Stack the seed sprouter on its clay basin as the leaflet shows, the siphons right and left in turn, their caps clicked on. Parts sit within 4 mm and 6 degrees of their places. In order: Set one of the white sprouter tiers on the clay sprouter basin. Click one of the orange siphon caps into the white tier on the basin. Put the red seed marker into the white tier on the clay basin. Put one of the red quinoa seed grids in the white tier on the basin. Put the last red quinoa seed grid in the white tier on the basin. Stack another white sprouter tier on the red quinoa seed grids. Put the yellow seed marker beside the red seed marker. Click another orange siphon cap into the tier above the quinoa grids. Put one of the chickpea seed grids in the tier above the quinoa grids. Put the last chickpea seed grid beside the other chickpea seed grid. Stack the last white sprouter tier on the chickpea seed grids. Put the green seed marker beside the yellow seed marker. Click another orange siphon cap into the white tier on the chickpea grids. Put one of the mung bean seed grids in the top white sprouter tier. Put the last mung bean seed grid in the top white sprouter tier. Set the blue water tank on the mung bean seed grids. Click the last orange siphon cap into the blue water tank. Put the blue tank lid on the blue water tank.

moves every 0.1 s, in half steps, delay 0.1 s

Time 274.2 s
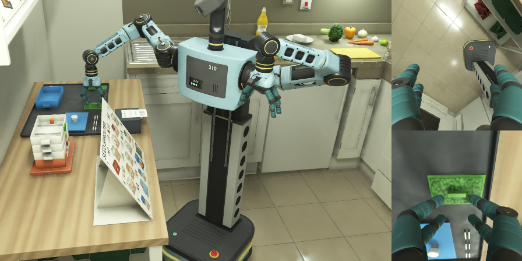C529 R382720708501599488600500506037t519473631i519527631m481527631r481473631e444630740 L562649565500600500421500561112t519566631i519434631m481434631r481566631e630621586

hold
hold
Rt500505500i500495500m500495500r500505500
hold
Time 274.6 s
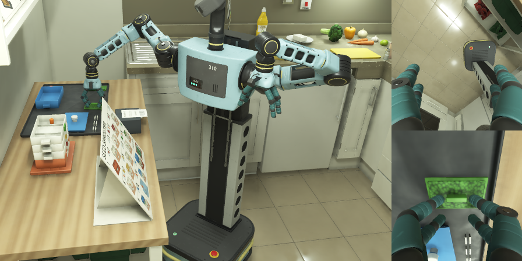C529 R382722708500599488600500506037t519473631i519527631m481527631r481473631e444630740 L562649565500600500421500562112t519566631i519434631m481434631r481566631e630621586

Rt500505500i500495500m500495500r500505500
Rt500505500i500495500m500495500r500505500
Rt500502499i500497499m500498499r500502499
Rt500505498i500492497m500494498r500506498
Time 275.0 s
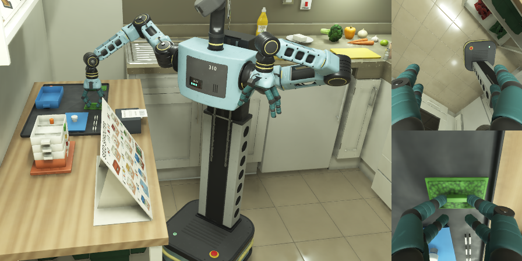C529 R382722708500599488600500506029t519478632i519523632m481521631r481479631e444630740 L562649565500600500421500561112t519566631i519434631m481434631r481566631e630621586

Rt500508497i500487496m500490497r500510497
Rt500509497i500486495m500490496r500511496
Rt500509497i500485495m500492497
Rr500504499
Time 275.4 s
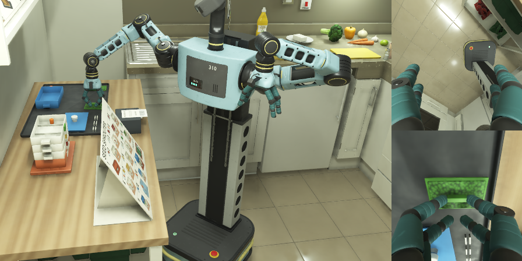C529 R382722708500599488600500506027t519479631i519522631m481512628r481488628e444630740 L562649565500600500421500561112t519566631i519434631m481434631r481566631e630621586

Rt500509498m500498500
Ri500485496
hold
hold
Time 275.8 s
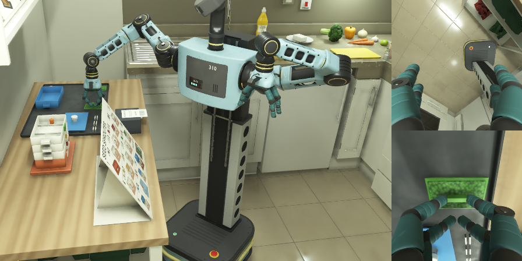C529 R382722708500599488600500506027t519479631i519522631m481509627r481491627e444630740 L562649565500600500421500561112t519566631i519434631m481434631r481566631e630621586

hold
R502480500
R500458496
R499434480e512490503
R496418458500498500500e508490502
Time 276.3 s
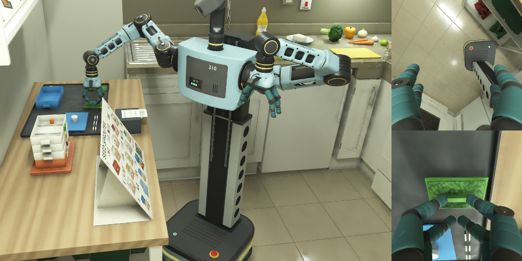C529 R382719708500599488600500506027t519479631i519522631m481509627r481491627e444630740 L562649565500600500421500562112t519566631i519434631m481434631r481566631e630621586

R491418416
R485422377498496500500
R481430349498496498500
R481434335498496498500
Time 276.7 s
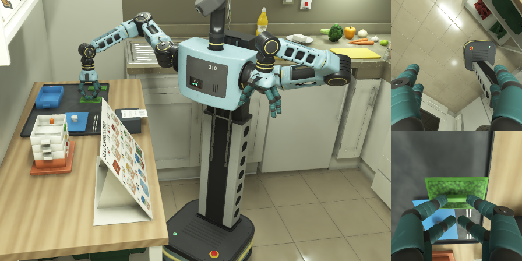C529 R380706695500599488600501507027t519479631i519522631m481509627r481491627e443628739 L562649566500600500421500561112t519566631i519434631m481434631r481566631e630621586

R480436331498496498500e413532447
R482436329498494500500
R480434329
R480434329498496500500
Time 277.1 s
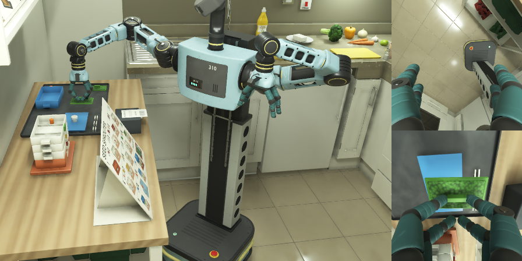C529 R377696669501599488599500510027t519479631i519522631m481509627r481491627e431632732 L562649565500600500421500562112t519566631i519434631m481434631r481566631e630621586

R480434329498496500500
R480436329498496500500
R482436327498496500500
R482440327496496500500
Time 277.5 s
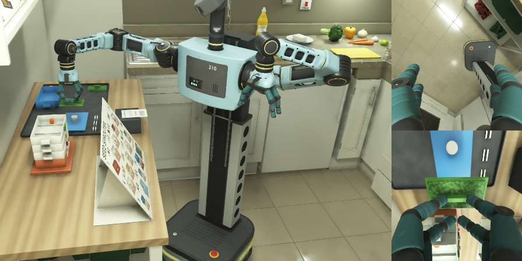C529 R373686643502599488599499513027t519479631i519522631m481509627r481491627e415641715 L562649565500600500421500562112t519566631i519434631m481434631r481566631e630621586

R482452325498496502500e450538321
R482466323498494502500
R484482321
R484492327498494504500
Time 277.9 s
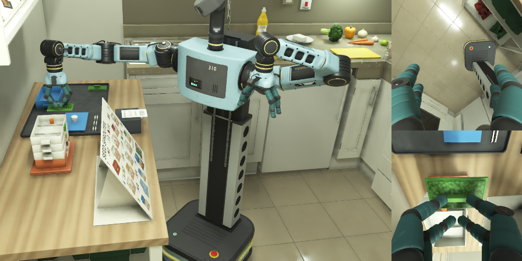C529 R370680616504599487599498515027t519479631i519522631m481509627r481491627e406649689 L562649565500600500421500562112t519566631i519434631m481434631r481566631e630621586

R488500356
R490502392
R494500436
hold
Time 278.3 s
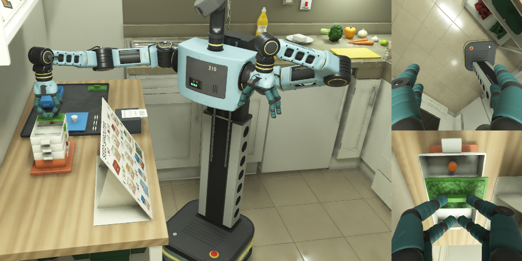C529 R368679594504599487599498517027t519479631i519522631m481509627r481491627e408647663 L562649565500600500421500561112t519566631i519434631m481434631r481566631e630621586

hold
hold
R500500502
hold
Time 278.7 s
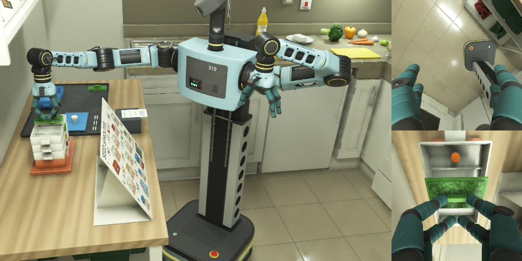C529 R367679591502599486599500517027t519479631i519522631m481509627r481491627e409646659 L562649565500600500421500562112t519566631i519434631m481434631r481566631e630621586

R502502502
R500508502502498498500
R498518502502498496500
R498530502
R500540502
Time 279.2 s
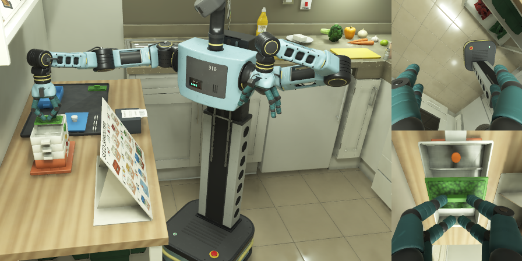C529 R367681591503599487598499518027t519479631i519522631m481509627r481491627e409646658 L562649565500600500421500561112t519566631i519434631m481434631r481566631e630621586

R500544502
R500542502
R502534502
R502528502t500507498i500488496
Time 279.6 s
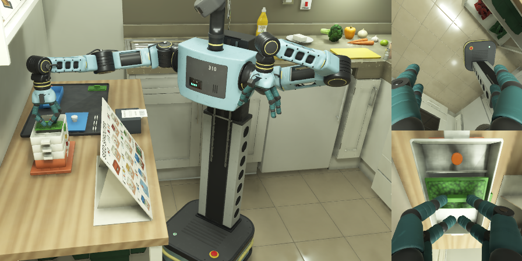C529 R367687591504599487598498518027t519479631i519522631m481509627r481491627e409649658 L562649565500600500421500561112t519566631i519434631m481434631r481566631e630621586

Rt500502499i500496499
Rt500499500i500501500m500501500r500499500
Rt500497500i500503500m500503500r500497500
Rt500495500i500505500m500506501r500494501
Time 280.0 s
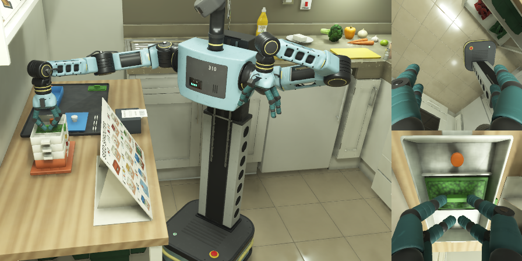C529 R367691591504599487598498518029t519478631i519523631m481509627r481491627e409651659 L562649565500600500421500562112t519566631i519434631m481434631r481566631e630621586

Rt500493500i500506499m500513502r500487502
Rt500497500i500503500m500513503r500487503
Rm500511503r500489503
Ri500499500m500507502r500493502
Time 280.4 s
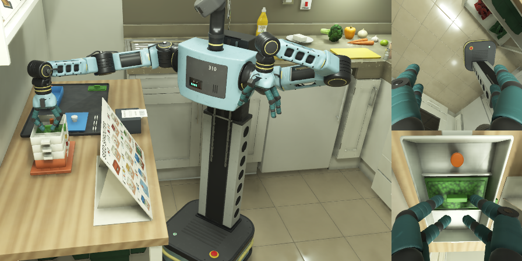C529 R367691591504599487598498518040t519472631i519528631m481519629r481480629e409651659 L562649565500600500421500562112t519566631i519434631m481434631r481566631e630621586

hold
Rm500503500
Rr500498500
Rm500501500
hold
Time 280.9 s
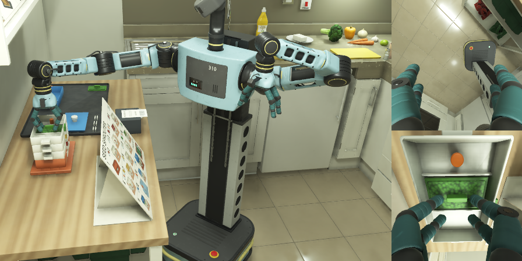C529 R367691591504599487598498518039t519472631i519528631m481527631r481473631e409651659 L562649565500600500421500561112t519566631i519434631m481434631r481566631e630621586

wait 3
R502500504
hold
hold
R502498504
hold
hold
